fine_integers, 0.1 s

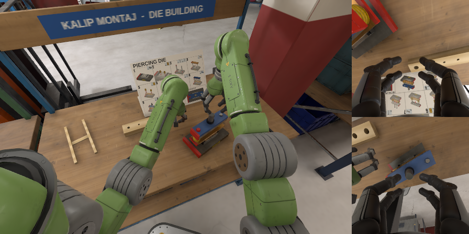R 578 -24 238, -1 -1 -100, 37 -93 0, 38, tips 18 -26 146, 18 27 147, -18 27 147, -18 -27 147. L 572 151 126, 28 9 -96, -32 95 0, 37, tips 18 26 147, 18 -27 146, -18 -26 147, -18 26 146. Base. Camera 110 21 703, 62 16 -77, 25 -97 0
57800,-2365,23759,30815,5928,-133,3751,1842,-2648,14621,1842,2704,14650,-1842,2680,14672,-1842,-2678,14675,57191,15078,12569,-4658,28067,693,3683,1828,2632,14657,1842,-2652,14639,-1842,-2648,14663,-1842,2642,14649,0,0,0

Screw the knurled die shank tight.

57904,-2135,22468,30607,6966,28,3736,1842,-2655,14619,1842,2737,14644,-1842,2687,14666,-1842,-2672,14669,57113,15000,12568,-4672,28072,737,3672,1827,2704,14669,1842,-2682,14602,-1842,-2605,14671,-1842,2600,14657,9,-15,0
